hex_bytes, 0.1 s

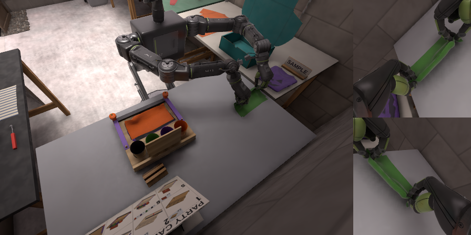R 357 679 569, 1 100 -1, 82 -1 -57, 0, tips 16 43 122, 23 56 125, 6 57 124, -10 43 56, -22 42 51. L 494 679 687, 0 100 0, -44 0 90, 0, tips 16 -43 122, 23 -56 124, 6 -56 124, -10 -43 56, -22 -42 51. Base. Camera 725, 1 83 56, 100 -1 0

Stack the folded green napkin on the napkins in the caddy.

8057E279C800800800FFF80080080080080080080080080080080080080080080080A81B7978097F881BFFF800800800800800800800800800800800800800800800800800800
